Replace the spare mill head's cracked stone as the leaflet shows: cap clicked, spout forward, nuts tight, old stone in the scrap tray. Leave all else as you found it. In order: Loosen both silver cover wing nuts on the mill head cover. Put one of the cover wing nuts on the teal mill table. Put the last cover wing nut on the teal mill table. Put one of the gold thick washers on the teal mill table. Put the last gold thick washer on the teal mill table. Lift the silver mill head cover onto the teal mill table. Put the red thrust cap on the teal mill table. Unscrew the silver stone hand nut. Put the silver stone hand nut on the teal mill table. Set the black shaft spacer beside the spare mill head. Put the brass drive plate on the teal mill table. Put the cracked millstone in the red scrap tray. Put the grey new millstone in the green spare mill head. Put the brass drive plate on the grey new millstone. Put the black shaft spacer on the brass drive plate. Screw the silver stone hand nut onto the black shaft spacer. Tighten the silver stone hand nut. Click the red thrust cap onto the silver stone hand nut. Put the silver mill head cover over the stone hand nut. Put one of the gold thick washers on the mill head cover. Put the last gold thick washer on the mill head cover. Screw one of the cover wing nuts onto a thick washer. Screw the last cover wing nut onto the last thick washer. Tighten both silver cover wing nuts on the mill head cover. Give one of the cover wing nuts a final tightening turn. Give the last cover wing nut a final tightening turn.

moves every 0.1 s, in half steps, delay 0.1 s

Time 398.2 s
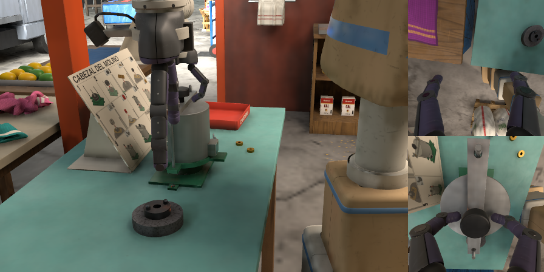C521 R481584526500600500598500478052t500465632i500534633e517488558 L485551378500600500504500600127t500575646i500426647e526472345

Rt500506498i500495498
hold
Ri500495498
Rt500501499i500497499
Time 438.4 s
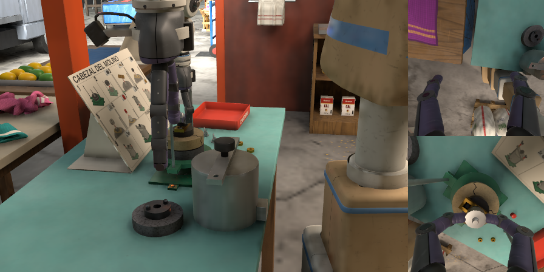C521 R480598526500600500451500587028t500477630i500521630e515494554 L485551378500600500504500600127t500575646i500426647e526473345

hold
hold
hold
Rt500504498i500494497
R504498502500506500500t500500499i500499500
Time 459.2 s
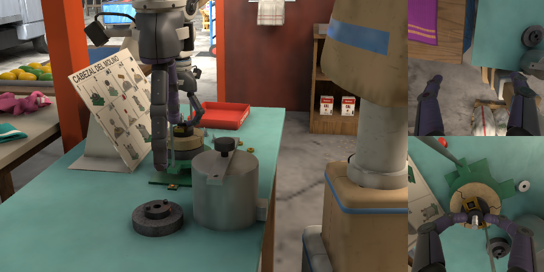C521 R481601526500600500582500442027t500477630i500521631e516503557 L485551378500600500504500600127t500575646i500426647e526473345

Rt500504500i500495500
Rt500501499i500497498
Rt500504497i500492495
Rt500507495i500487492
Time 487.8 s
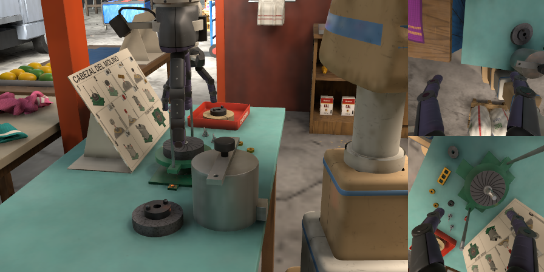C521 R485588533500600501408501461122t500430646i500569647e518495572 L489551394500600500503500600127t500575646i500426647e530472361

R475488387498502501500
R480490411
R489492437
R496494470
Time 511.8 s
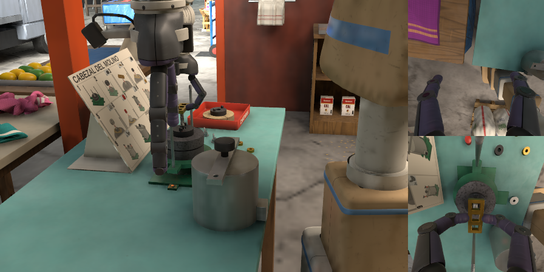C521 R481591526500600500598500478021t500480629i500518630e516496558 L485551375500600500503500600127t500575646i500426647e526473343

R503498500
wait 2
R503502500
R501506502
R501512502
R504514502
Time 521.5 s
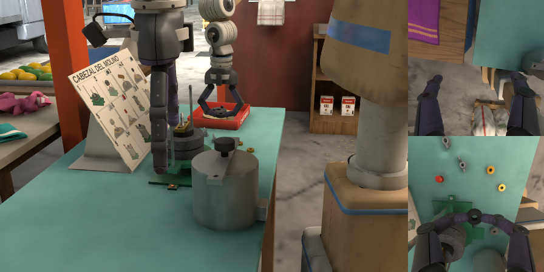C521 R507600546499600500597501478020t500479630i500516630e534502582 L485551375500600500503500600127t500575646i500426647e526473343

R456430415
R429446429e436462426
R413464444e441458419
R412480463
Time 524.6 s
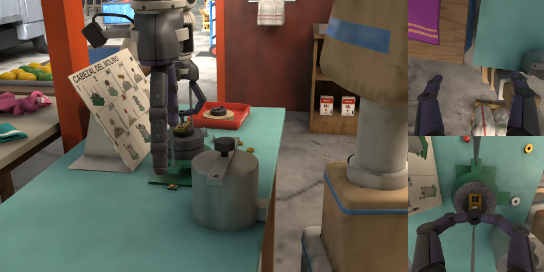C521 R481594526500600500597500478020t500479630i500516630e516499558 L485551375500600500503500600127t500575646i500426647e526472343

R504532502
R504528502
R503516500
hold
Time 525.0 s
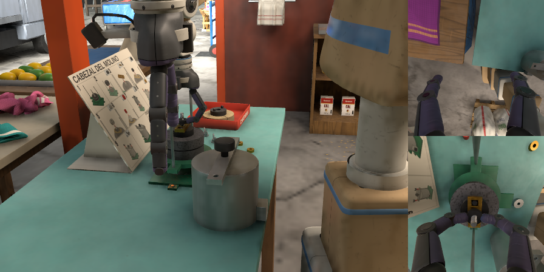C521 R481601526500600500597500477020t500479630i500516630e516503557 L485551375500600500503500600127t500575646i500426647e526472343

hold
R501496502t500507497i500489494
Rt500502499i500496498
R503494500t500499500i500501500
R503494500t500497500i500503500
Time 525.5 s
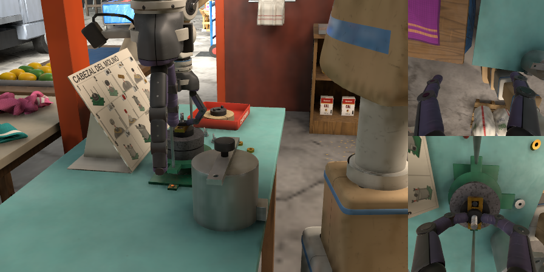C521 R481601526500600500597500478021t500479630i500516630e516502557 L485551375500600500503500600127t500575646i500426647e526472343

R503494500t500495500i500505500
R503490500t500489500i500513500
R503468500t500493501i500511500
R506442501500496500500t500498500i500507500
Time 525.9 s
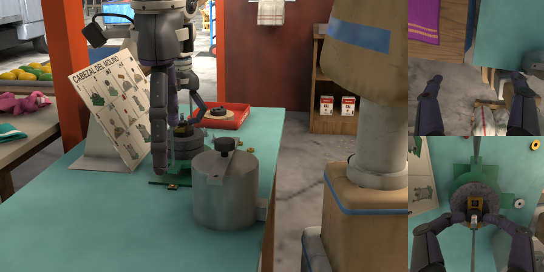C521 R481599526500600500597500478039t500470630i500525631e516501557 L485551375500600500503500600127t500575646i500426647e526472343

R521426494500486500500
R541428488500474500500
R568466477500454500500t500501500e510470515
R589514470500438497500e502496503
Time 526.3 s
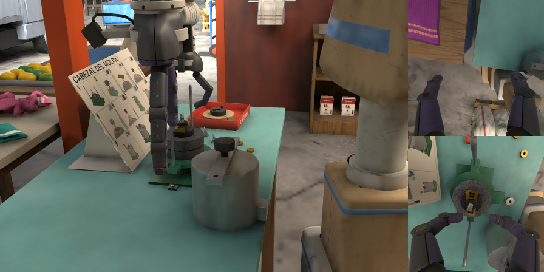C521 R486586524499600500600501491043t500470630i500529631e518492562 L485551375500600500503500600127t500575646i500426647e526472343

R601550466500430497500
R602568465499428498500
R595580465499434498500
R584592471500442500500
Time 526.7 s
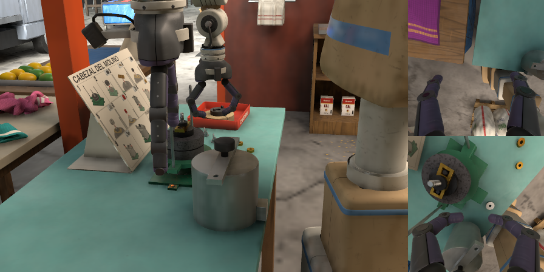C521 R504595517500600500594500534042t500470630i500529631e518497561 L485551375500600500503500600127t500575646i500426647e526473343

R567604478500456500500
R546606487498470501500
R525586493498484501500
R513558500
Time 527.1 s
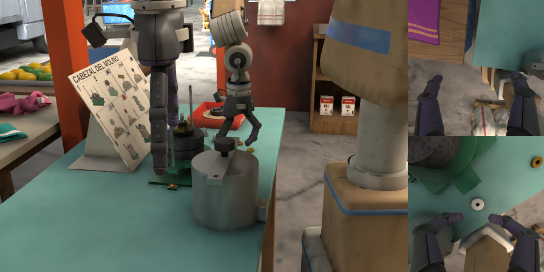C521 R518619512500600500577500564042t500470630i500529631e517516554 L485551375500600500503500600127t500575646i500426647e526473343

R506532501
R501516502
R500506500
hold
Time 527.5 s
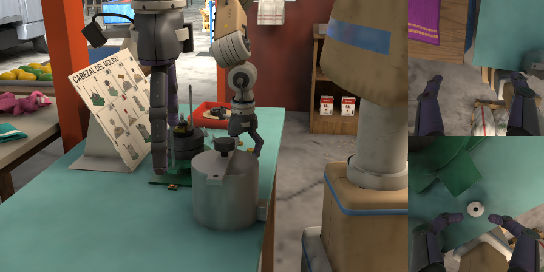C521 R519626512500600500576500565042t500470630i500529631e517520554 L485551375500600500503500600127t500575646i500426647e526473343

hold
hold
R502516503
R502534503500502500500
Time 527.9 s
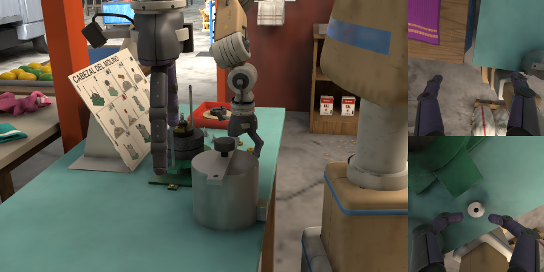C521 R519627512500600500576500565042t500470630i500529631e518521554 L485551375500600500503500600127t500575646i500426647e526473343

R501538502
R501528502e512528498
R501514502e510520503
hold
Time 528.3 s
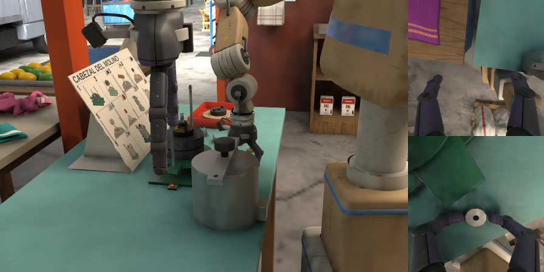C521 R519633512500600500577500564042t500470630i500529631e520526553 L485551375500600500503500600127t500575646i500426647e526473343

hold
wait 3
Rt500506500i500495500
hold
Ri500495500
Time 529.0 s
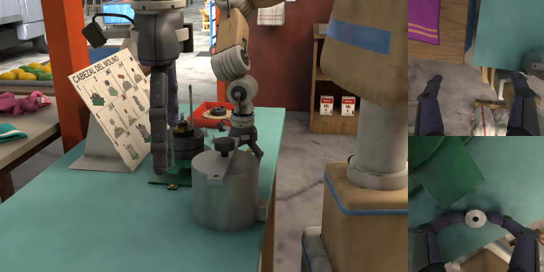C521 R519633512500600500577500564034t500475630i500526630e520527553 L485551375500600500503500600127t500575646i500426647e526473343

Rt500502500i500495500
Rt500497500i500495500
Rt500498499i500498499
Rt500502499i500496498
Rt500506497i500493496
Rt500506498i500493497
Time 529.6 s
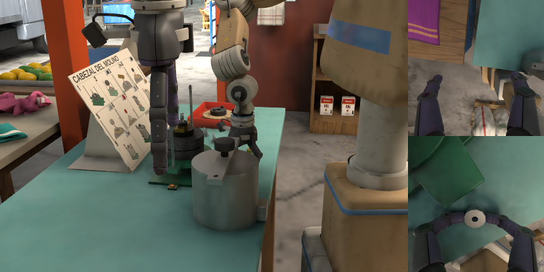C521 R519633513500600500577500564031t500474630i500522630e520527553 L485551375500600500503500600127t500575646i500426647e526473343

Rt500507498i500491497
hold
Ri500490497
hold
R503496500t500506498i500490496
R503494500
R501478502
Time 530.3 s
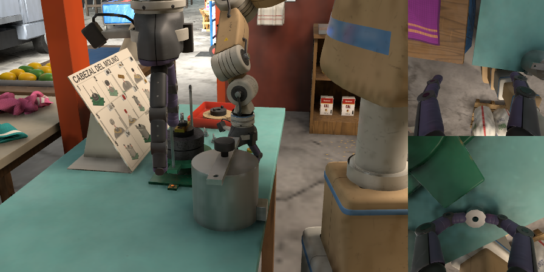C521 R519633512500600500577500564028t500476630i500521630e520526553 L485551375500600500503500600127t500575646i500426647e526473343

R501452502
R497420502500496500500
R491390502500488500500
R475382510502470499500
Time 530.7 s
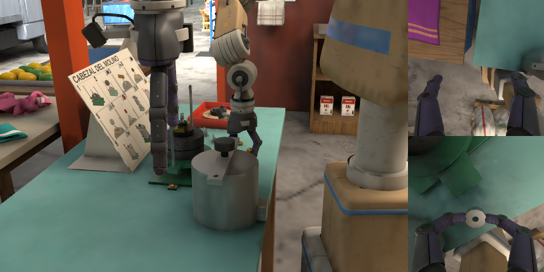C521 R518621513499600500575501566028t500476630i500521630e519521556 L485551375500600500503500600127t500575646i500426647e526473343

R452386520502442499500
R430402527502418499500
R415424531500400497500e499422508
R406440536500392497500e499434498
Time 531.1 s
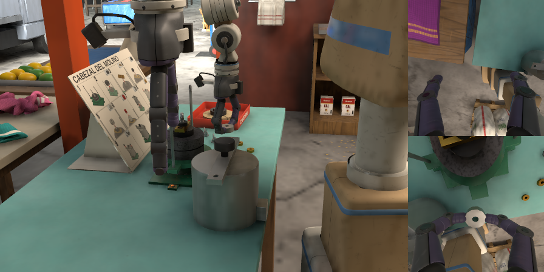C521 R505599518500600500530500595028t500476630i500521630e517499561 L485551375500600500503500600127t500575646i500426647e526473343

R405446535500390500500
R409450534500392500500
R420458531501404502500
R439474523500426503500
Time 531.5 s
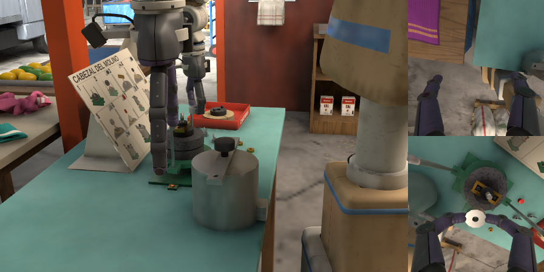C521 R488590524501600500465500594028t500476630i500521630e517491559 L485551375500600500503500600127t500575646i500426647e526472343

R467500513500458503500
R486514508501480502500
R497514505500490500500
R500506503
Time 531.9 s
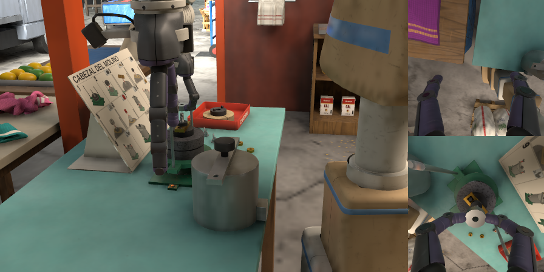C521 R480591526500600500440500580028t500476630i500521630e516490556 L485551375500600500503500600127t500575646i500426647e526472343

hold
hold
R503498500
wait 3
R503500500
R503506500
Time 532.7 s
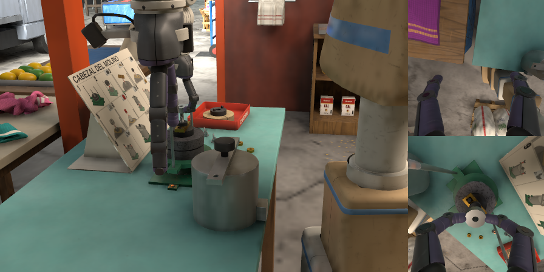C521 R480591526500600500439500579028t500476630i500521630e516490556 L485551375500600500503500600127t500575646i500426647e526472343

R504510502
R504512502
R503508500
hold
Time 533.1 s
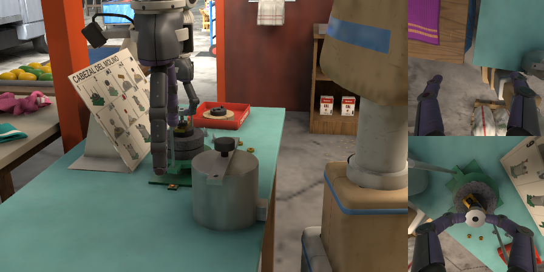C521 R481594526500600500439500579028t500476630i500521630e515492555 L485551375500600500503500600127t500575646i500426647e526472343

hold
hold
R503508500
R503520500
R504518502
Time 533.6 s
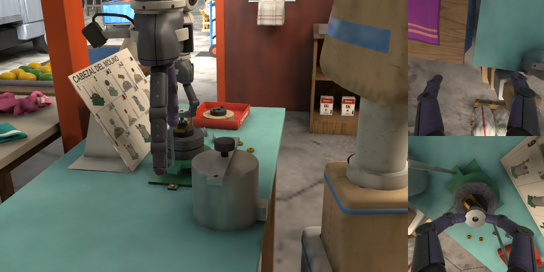C521 R481596526500600500439500579028t500476630i500521630e515494555 L485551375500600500503500600127t500575646i500426647e526472343

hold
R503498500
hold
R503498500500502500500
R503498500500522500500
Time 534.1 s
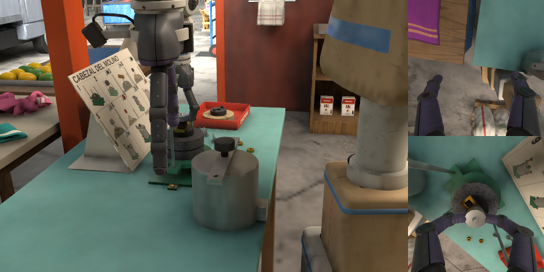C521 R480597526500600500439500579028t500477630i500521630e515494555 L485551375500600500503500600127t500575646i500426647e526472343

R503498500500548500500
R504498502500580500500
R504500502500604500500
R504500502500616500500
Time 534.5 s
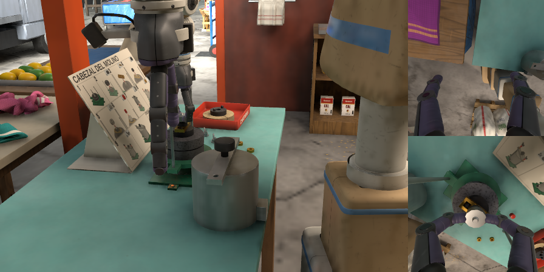C521 R481597526500600500477500597028t500476630i500521630e515497556 L485551375500600500503500600127t500575646i500426647e526472343

R503498500500616500500
R503498500500616500500
R503500500502618499500
R504500499502620499500e500520497
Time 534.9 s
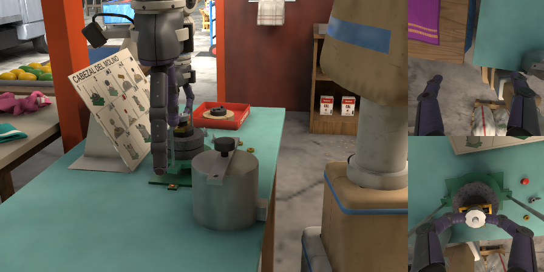C521 R481597526500600499557501582028t500476630i500521630e516502558 L485551375500600500503500600127t500575646i500426647e526472343

R504498499500616500500
R503498500500616500500
R503500500500618500500
R503498500500618500500e494506492
